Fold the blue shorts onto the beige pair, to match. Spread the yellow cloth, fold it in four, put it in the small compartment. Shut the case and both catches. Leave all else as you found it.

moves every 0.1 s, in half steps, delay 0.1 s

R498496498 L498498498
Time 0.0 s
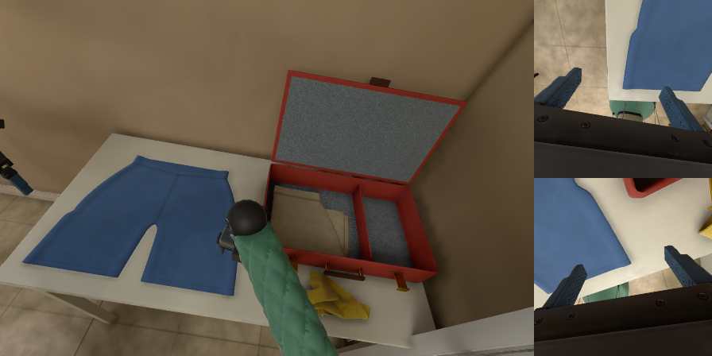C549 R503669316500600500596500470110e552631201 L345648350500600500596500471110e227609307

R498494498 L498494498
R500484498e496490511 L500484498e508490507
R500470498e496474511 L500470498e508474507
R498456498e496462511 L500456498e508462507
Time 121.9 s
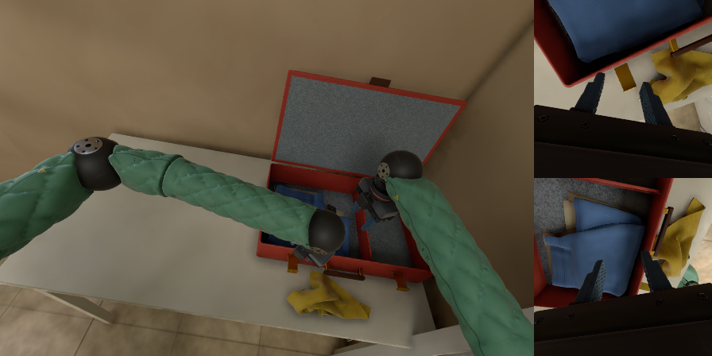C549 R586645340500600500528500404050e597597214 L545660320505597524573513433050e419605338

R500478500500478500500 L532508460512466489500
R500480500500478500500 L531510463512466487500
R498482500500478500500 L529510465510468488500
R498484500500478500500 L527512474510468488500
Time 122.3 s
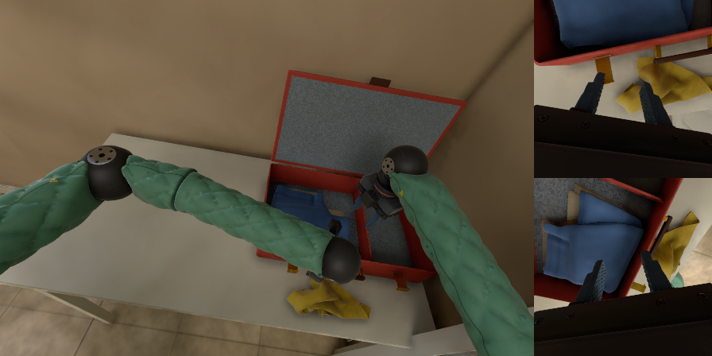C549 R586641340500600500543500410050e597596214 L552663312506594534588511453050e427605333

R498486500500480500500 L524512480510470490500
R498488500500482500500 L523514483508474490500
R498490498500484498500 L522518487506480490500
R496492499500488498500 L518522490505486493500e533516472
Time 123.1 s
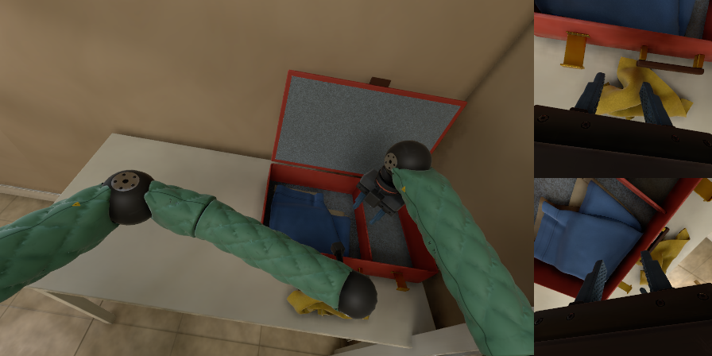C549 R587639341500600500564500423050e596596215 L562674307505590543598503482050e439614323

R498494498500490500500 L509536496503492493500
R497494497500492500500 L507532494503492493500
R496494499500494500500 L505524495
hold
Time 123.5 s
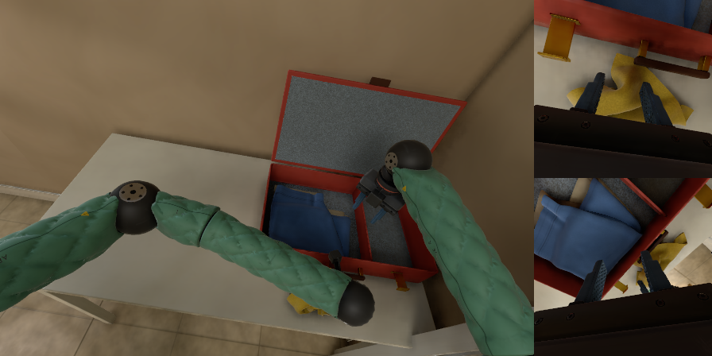C549 R587638341500600500568500426050e596596215 L564681306506589545599500488050e441618321

L498498500
L496496501
hold
hold
L498504502
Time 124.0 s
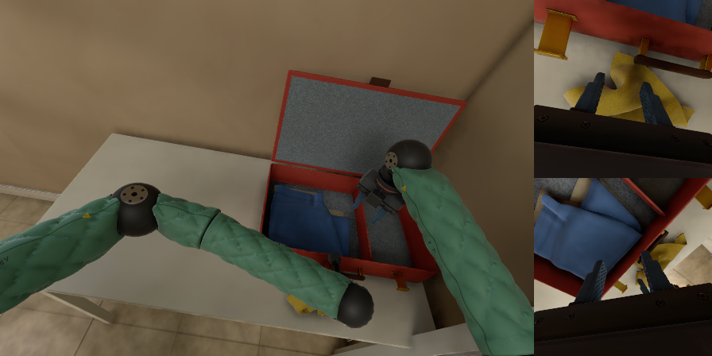C549 R586638341500600500568500427050e596596215 L564682306506589545599500488050e441619320

L499514506502498500500
L498522509
L498524511504500499500
L499526513504500499500
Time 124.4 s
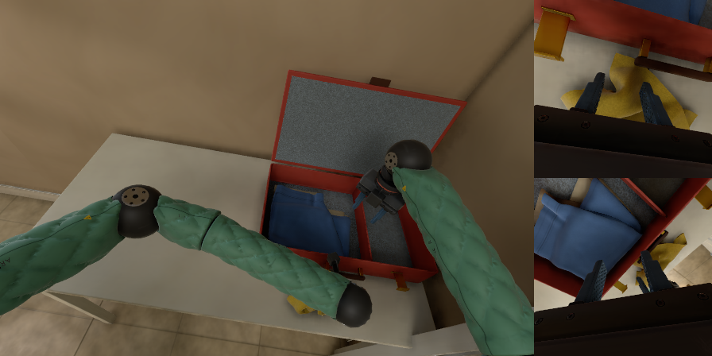C549 R587638341500600500568500427050e596596215 L565685307505589546599500489050e441621320

L501528512504500499500e513516485
L501528512
L499524513504500499500
L498522511
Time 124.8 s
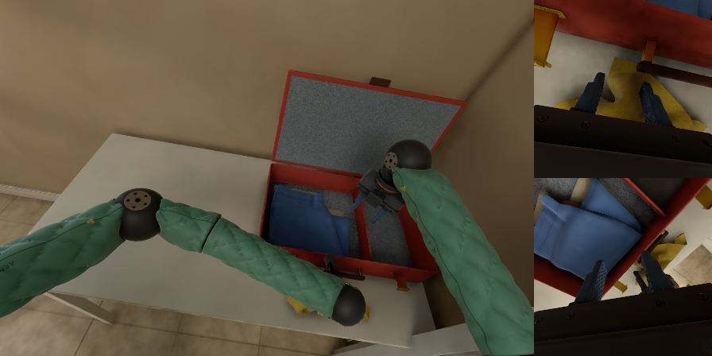C549 R586638341500600500568500427050e596596215 L565691310506587548599500488050e442623319

L497516507502500500500
L498508502
hold
hold
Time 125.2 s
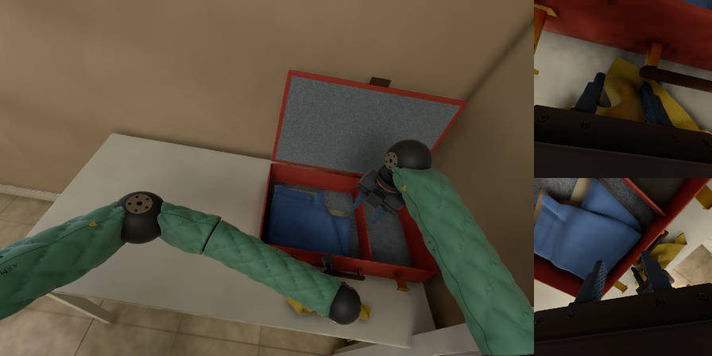C549 R586638341500600500568500427050e596596215 L565696312506587549599500489050e442625319

hold
L496498499
L496500501
L498500500
L498500500
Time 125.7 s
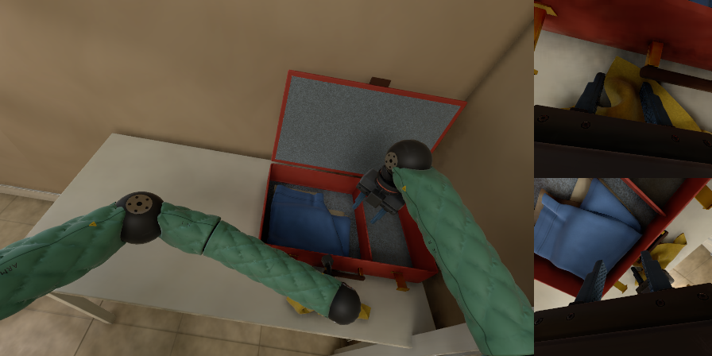C549 R586638341500600500568500427050e596596215 L565696312506587549599500489050e441626319

L498500500
L498502502
hold
L498500500
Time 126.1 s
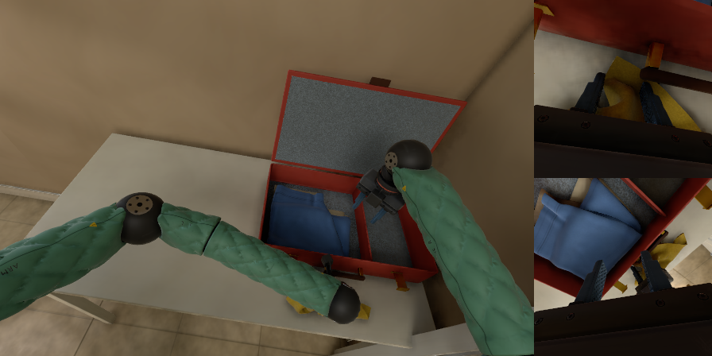C549 R586638341500600500568500427050e596596215 L565697313506587549599500489050e442626319

L496500501
L497502503
hold
L498500502
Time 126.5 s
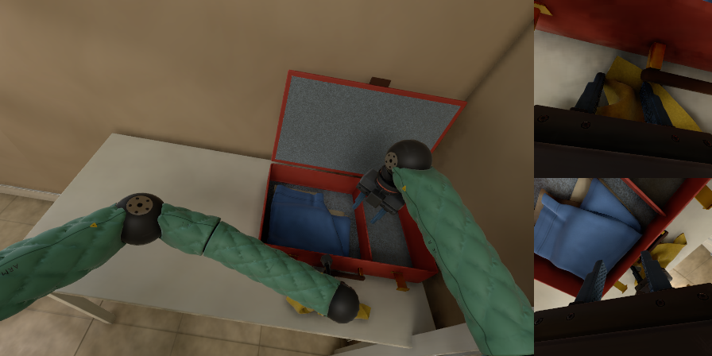C549 R586638341500600500568500427050e596596215 L565698313506587549599500489050e441627319

hold
L498500500
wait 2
L498500498500500500492
hold
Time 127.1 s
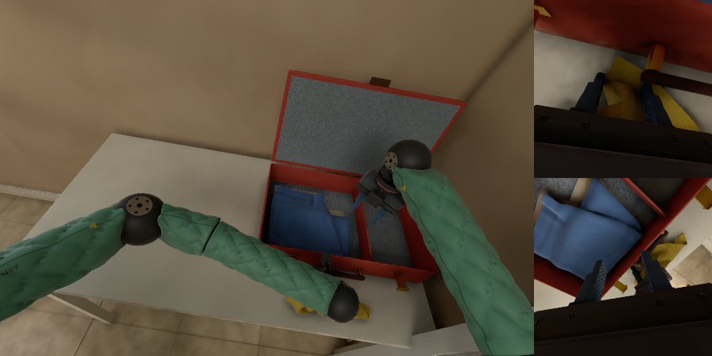C549 R586638341500600500568500427050e596596215 L565698313506587549599500489050e441627319

L498500500
hold
L498500500500500500492
hold
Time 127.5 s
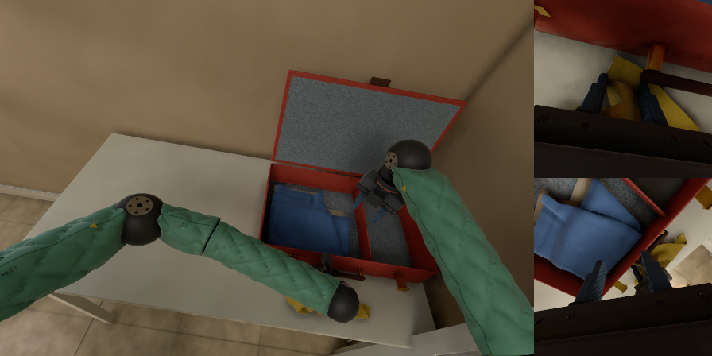C549 R586638341500600500568500427050e596596215 L565698313506587549599500488035e441627319

L496500499500500500492
hold
L498502498500500500492
hold
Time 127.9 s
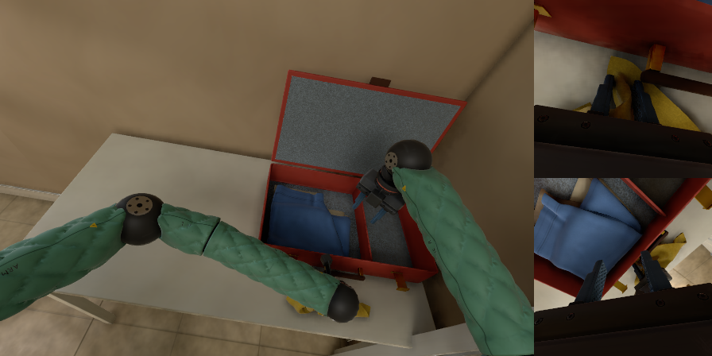C549 R587638341500600500568500427050e596596215 L565698313506587550599500488019e441627319

L498500498500500502492
hold
L496502501500500500495
hold
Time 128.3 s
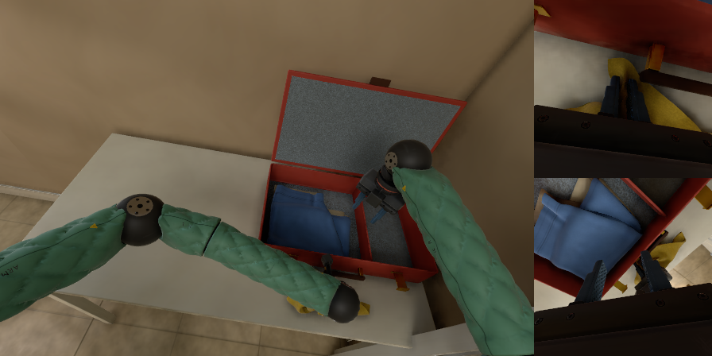C549 R587638341500600500568500427050e596596215 L566698313506586550599500489007e442627318

L496500499500500500497
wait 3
L498502500500500500497
hold
L498500498
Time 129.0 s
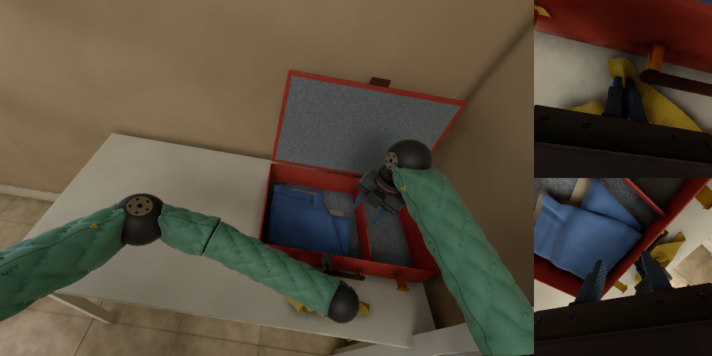C549 R586638341500600500568500427050e596596215 L565698313506586550599500489006e442627319

hold
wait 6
L495474485
L494452471498500500500
L490436463
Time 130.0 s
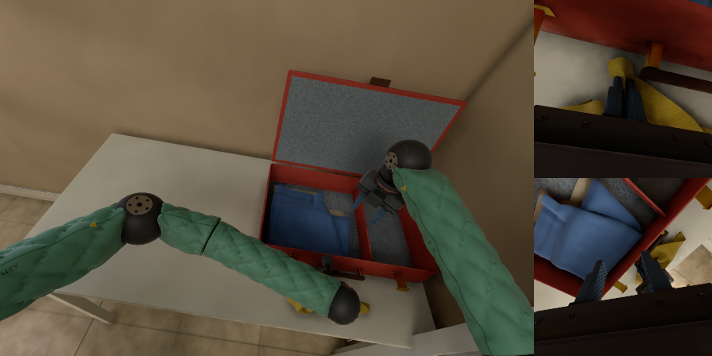C549 R587638341500600500568500427050e596596215 L565693311506587550599500488006e441625319

L486432464e511472495
L482424467
L479422470
L474418473
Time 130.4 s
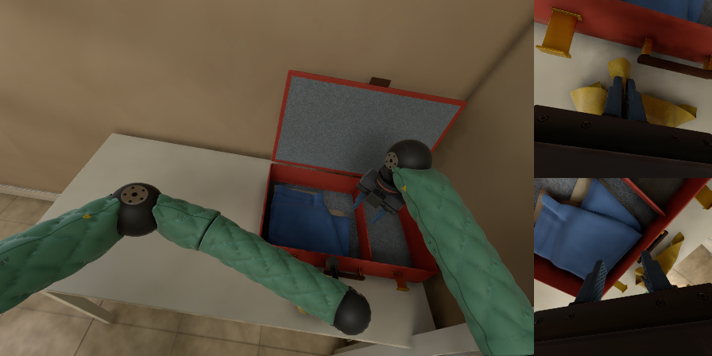C549 R586638341500600500568500427050e596595215 L562679304506587549599500488006e441618321

L470416476e497462507
L471416482502500500500
L471412488504500501500
L468412493506498501500
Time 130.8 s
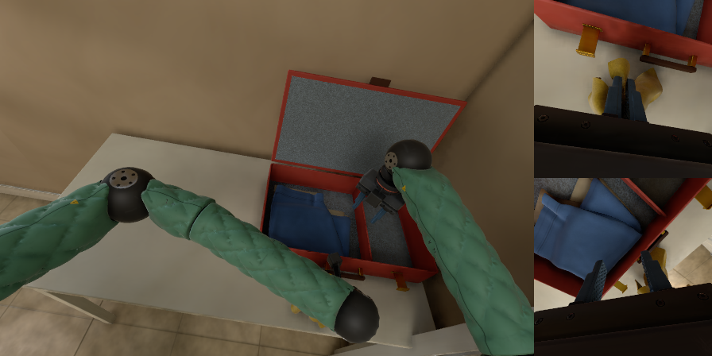C549 R586638341500600500568500427050e596596215 L557664301506586550599500488006e438611324

Re497506513 L466414495506498501500e492450508
L465412498506500499500e487414507
L461410498506500499500e485406505
L457404501506500499500e478390503
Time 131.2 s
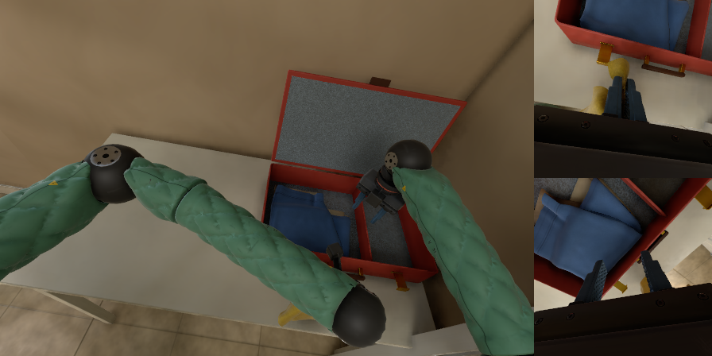C549 R587638341500600500568500427050e596595215 L550643300507583555599500489006e433591327

L455408502504500501500e474404502
L452402506504500501500e469392497
L448402505504500499500e463408500
L444400508504498499500e456402497
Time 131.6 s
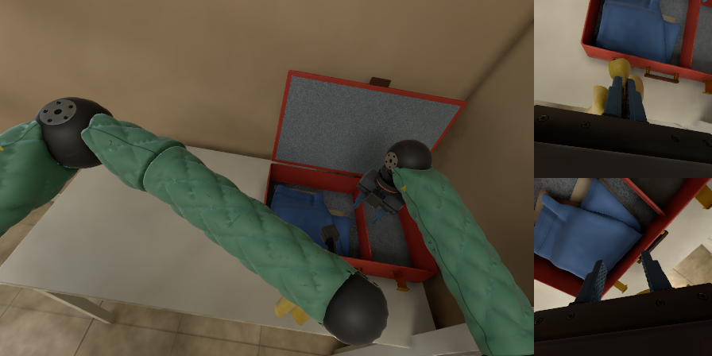C549 R587638341500600500568500427050e596595215 L541627301507581558599500488006e427574328

L441410509504498501500e454408494
L438416514504500501500e451428501
L434426517504500499500e447456512
L429436524504500499500e439448509
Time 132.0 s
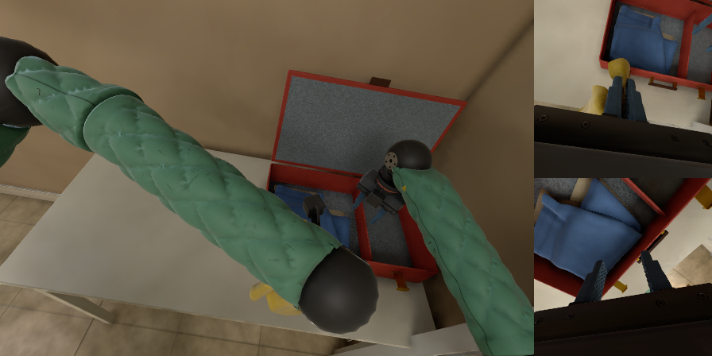C549 R586638341500600500568500427050e596595215 L529609303507580560599500488006e415553328

L424446529e431434501
L418448535502500502500e423450511
L409452541502498502500e415474523
L406458547502498500500e412490530
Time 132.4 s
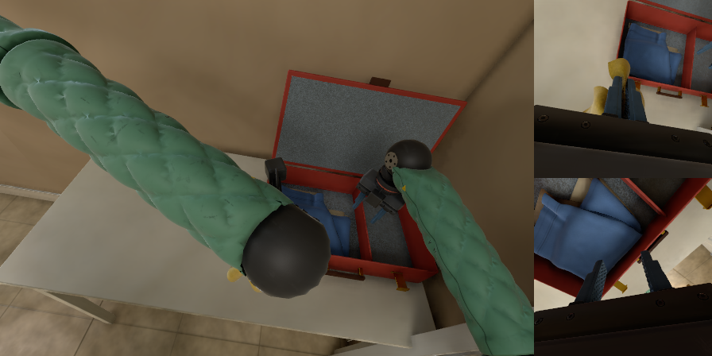C549 R586638341500600500568500427050e596595215 L513598310507578562599500488006e398540330

L405466552502500500500e408498530
L407474551502500502500e410502530
L406482549e411506526
L410490546502498500500
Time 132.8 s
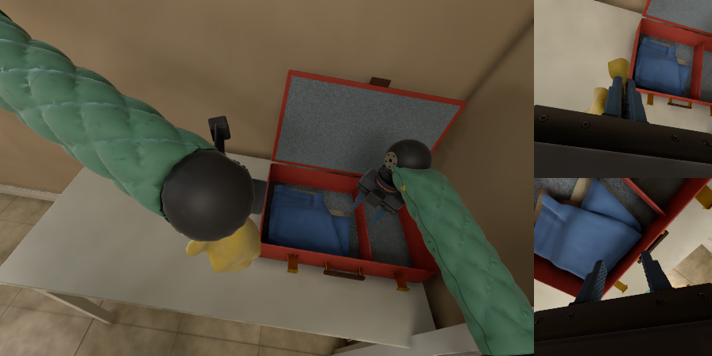C549 R586638341500600500568500427050e596595215 L494592321507577563599500488006e377537336

L414496546502500500500
L414498548502500500500
L416498547e418518516
L418498545502498500500e421518511
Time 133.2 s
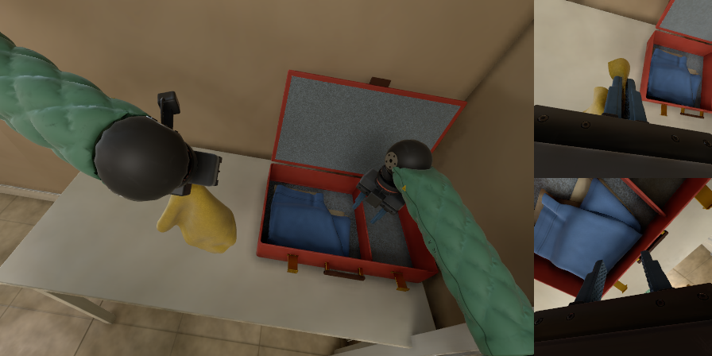C549 R586638341500600500568500427050e596595215 L476591331508577564599500488006e356540340

L420498544502500502500e420520509
L422502546502500502500e420524507
L422502546e419526506
L424502545e423530505
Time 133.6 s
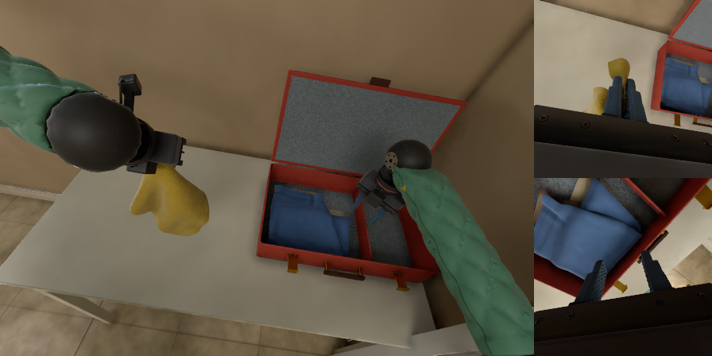C549 R586638341500600500568500427050e597595215 L460592341507576565599500488006e337542341

L426502545502500500500e425530502
L431504542e431530501
L433508539e436530500
L435508541e438532497
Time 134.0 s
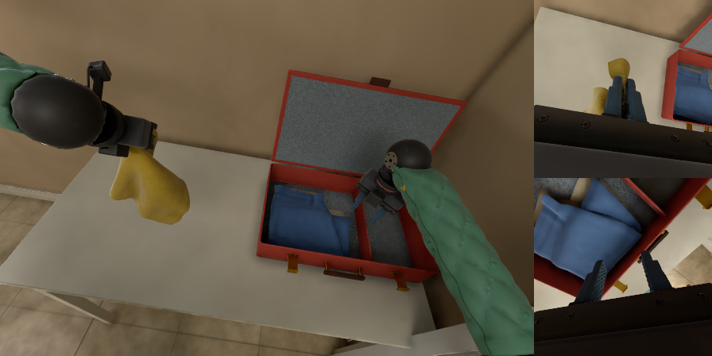C549 R586638341500600500568500427050e597596215 L445593351508575566599500488006e320547341

L442508535502498500500e444530498
L462504521
hold
hold
